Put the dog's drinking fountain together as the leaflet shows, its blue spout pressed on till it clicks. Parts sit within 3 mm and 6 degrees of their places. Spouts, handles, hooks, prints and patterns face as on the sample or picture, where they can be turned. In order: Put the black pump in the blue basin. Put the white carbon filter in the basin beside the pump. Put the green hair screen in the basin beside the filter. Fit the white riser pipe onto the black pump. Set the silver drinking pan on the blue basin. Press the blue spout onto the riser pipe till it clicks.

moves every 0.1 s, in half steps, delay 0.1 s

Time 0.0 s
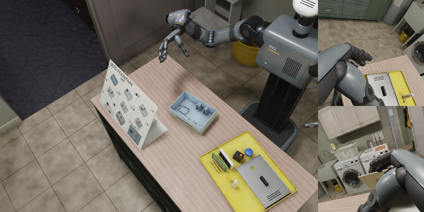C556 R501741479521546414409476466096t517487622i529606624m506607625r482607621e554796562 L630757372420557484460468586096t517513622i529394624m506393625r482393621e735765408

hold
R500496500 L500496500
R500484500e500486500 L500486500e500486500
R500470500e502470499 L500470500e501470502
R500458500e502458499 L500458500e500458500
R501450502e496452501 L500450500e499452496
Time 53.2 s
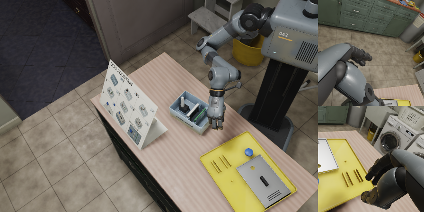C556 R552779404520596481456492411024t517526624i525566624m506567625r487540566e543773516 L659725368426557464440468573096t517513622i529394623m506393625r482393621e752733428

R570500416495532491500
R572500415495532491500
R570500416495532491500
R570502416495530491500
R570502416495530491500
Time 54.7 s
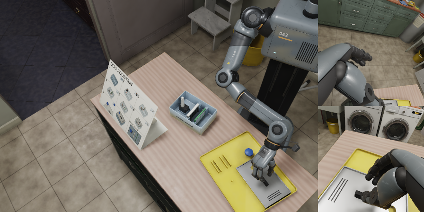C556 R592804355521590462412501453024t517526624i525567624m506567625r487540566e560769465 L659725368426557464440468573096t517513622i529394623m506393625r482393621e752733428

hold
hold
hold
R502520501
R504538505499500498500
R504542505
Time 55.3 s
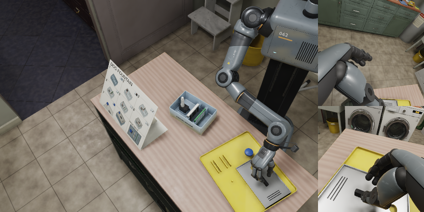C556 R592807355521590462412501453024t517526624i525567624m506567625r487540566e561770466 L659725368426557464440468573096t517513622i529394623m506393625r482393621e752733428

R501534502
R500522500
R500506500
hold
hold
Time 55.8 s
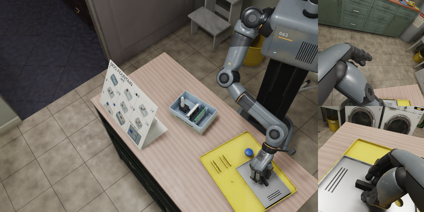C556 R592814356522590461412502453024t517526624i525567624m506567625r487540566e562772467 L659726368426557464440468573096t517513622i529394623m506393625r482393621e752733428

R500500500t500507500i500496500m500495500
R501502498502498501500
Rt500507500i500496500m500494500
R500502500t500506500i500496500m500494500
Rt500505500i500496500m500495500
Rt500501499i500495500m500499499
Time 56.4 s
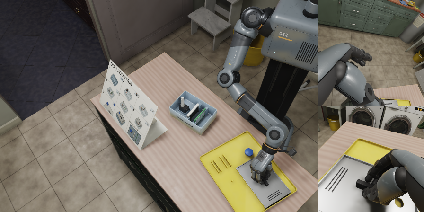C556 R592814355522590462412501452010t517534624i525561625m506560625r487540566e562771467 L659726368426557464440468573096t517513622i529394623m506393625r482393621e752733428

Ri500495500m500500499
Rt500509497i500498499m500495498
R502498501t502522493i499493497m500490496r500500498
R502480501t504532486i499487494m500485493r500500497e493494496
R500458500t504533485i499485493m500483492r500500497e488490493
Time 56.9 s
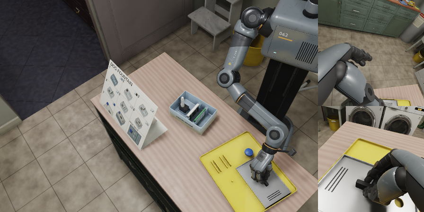C556 R592814356522590463412501452007t517536623i525559625m506559625r487540566e563771467 L659726368426557464440468573096t517513622i529394623m506393625r482393621e752733428

R497430503t504531485i499484493r500500497e484488495
R490410509r500500497e479486498
R480402523500498500500r500500497e469486507
R470406538500496500500r500500497e458490521
R457420557500494500500e450496541
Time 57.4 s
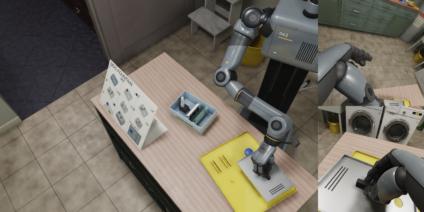C556 R590796358522590463412501452005t516538623i525559624m506559625r487540561e557768466 L659726367426557464440468573096t517513622i529394623m506393625r482393621e752733428

R444436569500492500500r500501498e445500559
R436456578500490500500e441500574
R432472586500490500500e443500588
R429486589500490500500r500501499e448498602
R429494589502490499500e452492609
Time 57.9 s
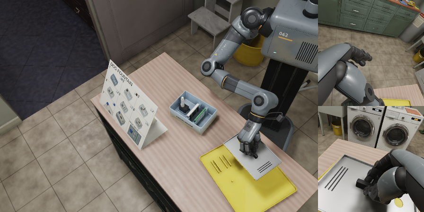C556 R575780377525590464416501446005t516538623i525559624m506559625r487541558e542768483 L659726368426557464440468573096t517513622i529394623m506393625r482393621e752734428

R431498588502490501500e459482613
R429500589501490502500e466474621
R430500586500490500500e473464623
R431500588500490500500
R431498588500490500500
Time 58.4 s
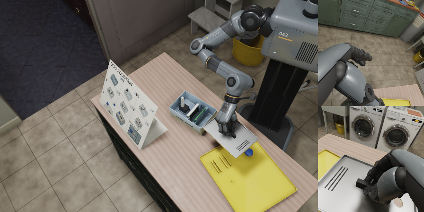C556 R556780401528590466422501438005t516538623i525559624m506559625r487542557e532762516 L659726368426557464440468573096t517513622i529394623m506393625r482393621e752734428

R431498588501490502500
R432498586501490502500
R432500586500490500500
R430500586500490500500t505530486m500483491r500501499
R430502586501490502500
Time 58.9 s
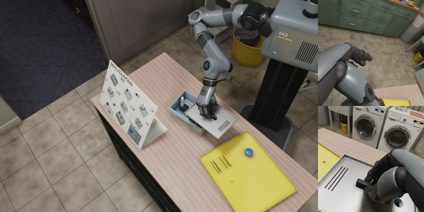C556 R536780427531590469429500430005t516538623i525559624m506559625r487542557e536741553 L659726368426557464440468573096t517513622i529394623m506393625r482393621e752734428

R437504580501492502500
R444506569500494500500
R457508551500494500500
R471512534
R486508517502498501500
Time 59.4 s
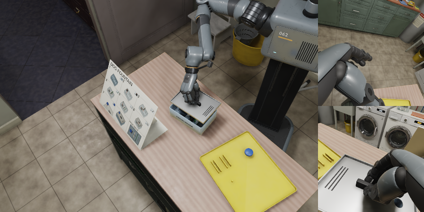C556 R521782445533590471434500425005t517538623i525559624m506559625r486543556e545733566 L659725368426557464440468573096t517513622i529394623m506393625r482393621e752733428

hold
hold
hold
hold
hold
R502514501499500504500
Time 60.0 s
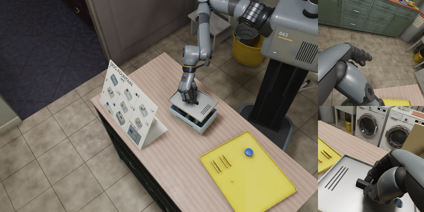C556 R520783447533590472434500425005t517538623i525559624m506559625r486543556e545733566 L659725368426557464440468573096t517513622i529394623m506393625r482393621e752733428

R506528505499498509500
R504530505499498509500
R501526504
R500524500
R502524499
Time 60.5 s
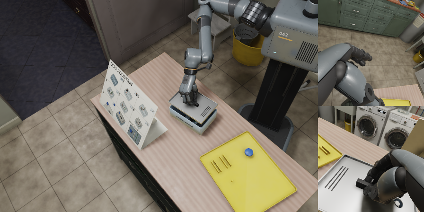C556 R520789447528592471435496424005t517538623i525559624m506559625r486543556e547736566 L659725368426557464440468573096t517513622i529394623m506393625r482393621e752733428

R502526499
R500528500
R500524500
R501518502
R501514502
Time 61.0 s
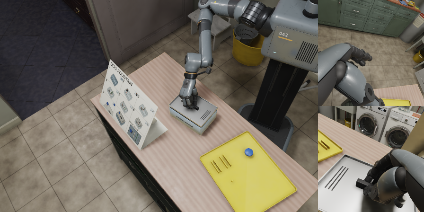C556 R521796447528592471435496424005t517538623i525559624m506559625r486543556e548740565 L659725368426557464440468573096t517513622i529394623m506393625r482393621e752733428

R500512500
R500508500e495496497
Re496494499
hold
hold
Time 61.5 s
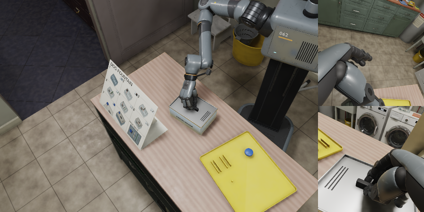C556 R521799447528591471435496424005t517538623i525559624m506559625r486543556e547740565 L659726368426557464440468573096t517513622i529394623m506393625r482393621e752734428

R501506502t502516494i499491497m500491496
Rt499500500i500499500m500499500
Rt500499500i500501500m500501500
Rt500499500i500502500m500502500
Rt500499500i500502500m500502500
R499504502t500498500i500503500m500503501
Rt500490499i501508500m500510500r500499504
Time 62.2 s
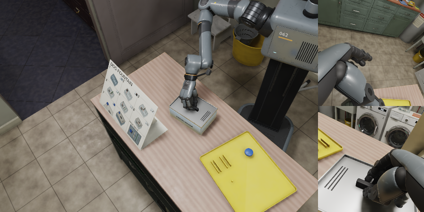C556 R521799447528591471435495424010t517535624i525562625m506560624r486543556e547740565 L659726368426557464440468573096t517513622i529394623m506393625r482393621e752734428

Rt500485500i501513500m500517500r500499505
Rt500487500i501511500m500519500r500499505
Ri501505500m500515500r500499505
Rm500510500r500499505
R503496497m500505500r500499504
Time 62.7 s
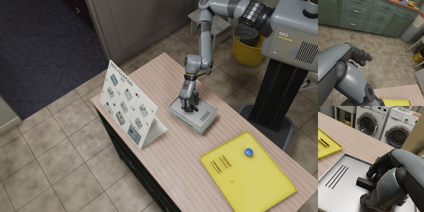C556 R521799447528592471435496424042t517520624i526575625m506580624r487541563e548740565 L659725368426557464440468573096t517513622i529394623m506393625r482393621e752733428

R508482491502498501500m500501500
R519470480503496503500t500494500i501505500m500501501
R541470462504494505500t500493500i501507500m500499501
R558476444507492508500
R569482433507490510500m500498500
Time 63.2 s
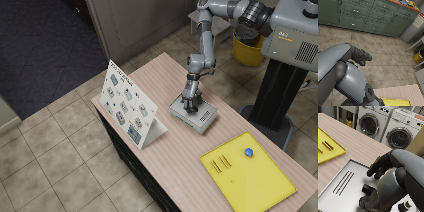C556 R525794443527593474437496422050t516515624i526579625m506584624r487540566e545741563 L659725368426557464440468573096t517513622i529394623m506393625r482393621e752733428

R576490427508490512500
R576494427508490512500
R576494427507488510500
R578496426507488510500
R578498426507488510500
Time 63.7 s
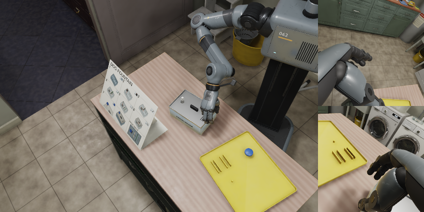C556 R545791424519597483446496416053t516512624i527581625m506582625r487540566e535753543 L659725368426557464440468573096t517513622i529394623m506393625r482393621e752733428

R578500426507488510500
R580502425507488510500
R578506428507488510500
R576512428507488510500
R575520431507490510500e525518390
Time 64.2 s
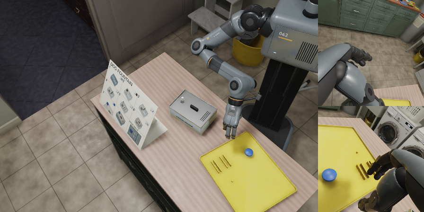C556 R566792404510599492455497411053t516512624i527582625m506582625r487540566e535766511 L659725368426557464440468573096t517513622i529394623m506393625r482393621e752733428

R569532437507490510500e528512406
R554546450504492507500e528510435
R536550466504494505500
R516544485
R505532496
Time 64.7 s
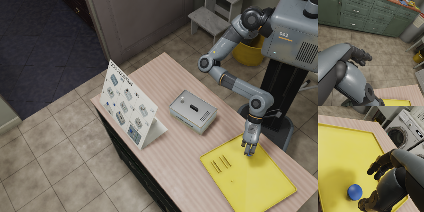C556 R582802389501600499463500407053t516512624i527582625m506582625r487540566e542770489 L659726367426557464440468573096t517513622i529394623m506393625r482393621e752733428

R501516502
hold
hold
hold
R501518502
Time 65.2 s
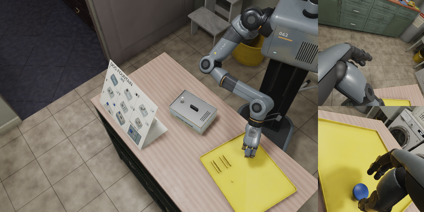C556 R583806389501600499463500407053t516512624i527582625m506582625r487540566e543771489 L659726368426557464440468573096t517513622i529394623m506393625r482393621e752733428

R501534504499500498500
R501538502
R498534501
R498520501
R500506500
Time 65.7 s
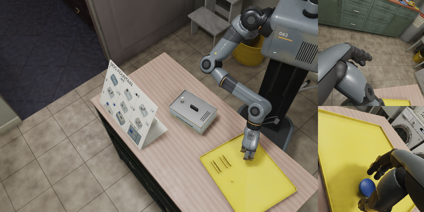C556 R583814389502600499463500407053t516512624i527582625m506582625r487540566e544772491 L659725368426557464440468573096t517513622i529394623m506393625r482393621e752733428

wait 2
R501502502t500503500i500497500m500497500
R501504502502500501500t500505500i500495500m500495500
R500504500t500505500m500495500
Rt500504500i500495500m500495500
Rt500504500i500495500m500495500
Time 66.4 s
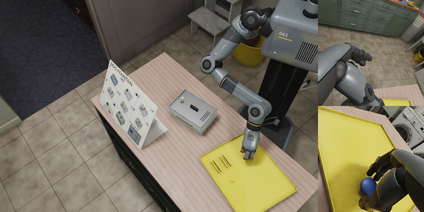C556 R583815389501600500463501407044t517517624i526577625m506577625r487540566e545773491 L659725368426557464440468573096t517513622i529394623m506393625r482393621e752733428

Rt500504500i500495500m500495500
R500500500t500504500i500495500m500495500
Rt500504500i500495500m500495500
Rt500499500i500495500m500499500
Rt501507499i500498500m500497499
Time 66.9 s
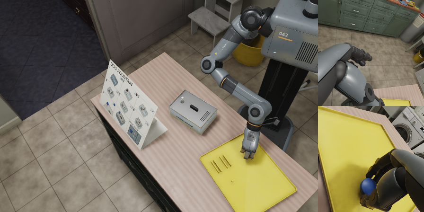C556 R583815389501600500463501407034t516520624i526570625m506570625r487540566e545773491 L659725368426557464440468573096t517513622i529394623m506393625r482393621e752733428

R500498500t502521495i499492498m500492497r500500498
R500482500t503533490i499487496m500486495r500500497
R500458500t503534488i499484495m500484494r500500497
R497434503500502500500t504534488i499481494m500482493r500500497e486484490
R490416509500504500500r500500497e482482489
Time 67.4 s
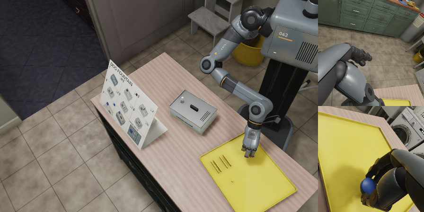C556 R583807390502600500463500407030t516523623i526569625m506570624r487540563e543771490 L659725368426557464440468573096t517513622i529394623m506393625r482393621e752733428

R479408521500510500500r500500497e482484497
R464408532500518500500r500500497e481484508
R448422547500524500500e480486523
R435440560502530499500r500501498e480492537
R427460568502534499500e482496551
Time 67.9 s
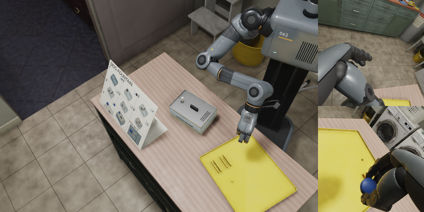C556 R574786398502600499450500414030t516523623i526569625m506570624r487540559e539768492 L659726368426557464440468573096t517513622i529394623m506393625r482393621e752733428

R421474570501536502500e485496561
R418486573501538502500r500501498e488496569
R418494575502538499500e493494571
R418500575502538499500e496492575
R418502575501538502500
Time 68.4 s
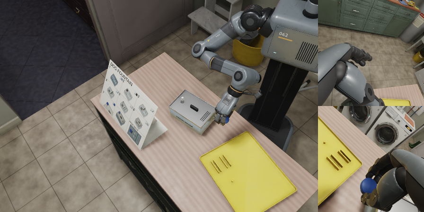C556 R552781417502600499424501435030t516523623i526569625m506570624r487542556e535767509 L659725368426557464440468573096t517513622i529394623m506393625r482393621e752734428

R418502575501538502500
R418500575502538501500
R418500573502538501500
R418502573501540502500e513486563
R417504576500540500500
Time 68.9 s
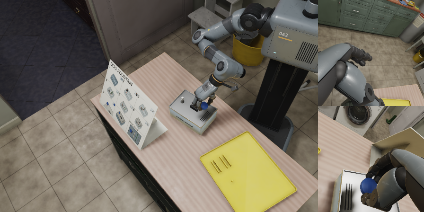C556 R528781439502600499405501470030t516523623i526569625m506570624r486542556e538763533 L659725368426557464440468573096t517513622i529394623m506393625r482393621e752734428

R418504573500538500500
R426506567502534501500
R435508560502530501500
R451512544501522502500
R469514528501514502500
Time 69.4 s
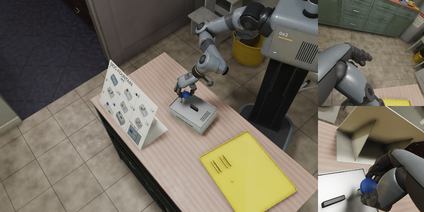C556 R510783455502600499400502497030t516523623i526569625m506570624r486542556e542763542 L659725368426557464440468573096t517513622i529394623m506393625r482393621e752734428

R485510513500508500500
R495504504
hold
R500500500502500501500
hold
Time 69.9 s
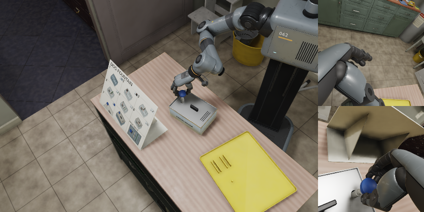C556 R507784458501600499400501502030t516523623i526569625m506570624r486542556e544763544 L659726368426557464440468573096t517513622i529394623m506393625r482393621e752733428

R500500500500500500500
Rt506534487r500501500
R502510499501500502500
R501518498503500503500e497494505
R499520498e497494505
R499516498
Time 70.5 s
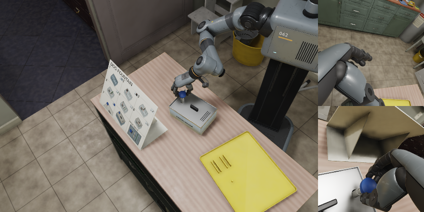C556 R507786458500600500400500502030t517523623i526569625m506569624r486543556e544762544 L659725368426557464440468573096t517513622i529394623m506393625r482393621e752733428

R500516500
R500518500
R501520502
R501520502
R501520502501500498500
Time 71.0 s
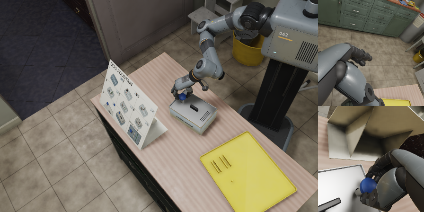C556 R507791457500600500400500502030t517523623i526569625m506569624r486543556e545763545 L659725368426557464440468573096t517513622i529394623m506393625r482393621e752733428

R499526502t504534488
R499526502
hold
R499526502
hold
R499524502
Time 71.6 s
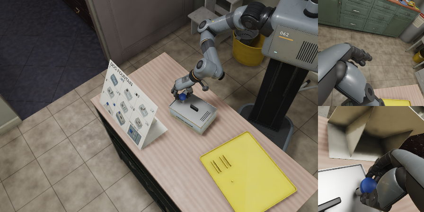C556 R507791457499600500400499502030t517523623i526569624m506569624r486543556e545763545 L660726368426557464440468573096t517513622i529394623m506393625r482393621e752733428

R500516500
R500506500502500499500
R500500500500500500500
R500496500
R500496500
hold
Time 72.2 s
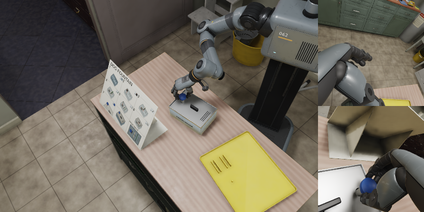C556 R507791457500600500400500502030t517523623i526569625m506569624r486543556e545763545 L659725368426557464440468573096t517513622i529394623m506393625r482393621e752733428

R500502500
R500506500
R500506500
hold
hold
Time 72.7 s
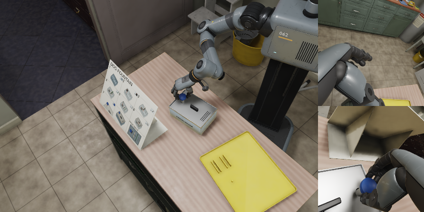C556 R507791457499600500400499502030t517523623i526569624m506569624r486543556e545763545 L659725368426557464440468573096t517513622i529394623m506393625r482393621e752733428

hold
R500506500t501518496i499491498m500491497
Rt501500500i500499500m500499500
Rt500499500i500501500m500501500
R501504502t500499500i500502500m500502500
Rt500499500i500502500m500502500
R500500500t500498500i500503500m500503500
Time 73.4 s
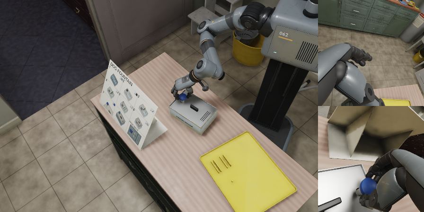C556 R507791457499600500400499502035t517520624i526571625m506571624r486543556e545763545 L659726368426557464440468573096t517513622i529394623m506393625r482393621e752733428

Rt500492500i501508500m500509500r500498504
Rt500489500i501512500m500513500r500497506
Rt500492500i501509500m500509500r500498507
Rr500499506
R500498500i500501500r500500504
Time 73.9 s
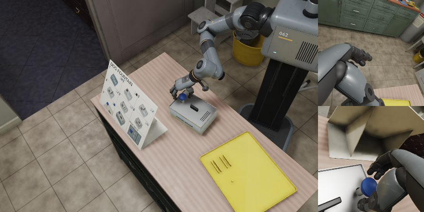C556 R507791457500600500400500502056t517510624i527583625m506583624r487540562e545763545 L659725368426557464440468573096t517513622i529394623m506393625r482393621e752733428

R500482500t500495500i501506500m500506500
R498464501t500489500i501511500m500511500r500500501e488492495
R497442503t500485500i501514500m500515500r500500501e484488495
R495426510t500483498i501513500m500517500e483488493
R485418526t500488498i501509499m500513500
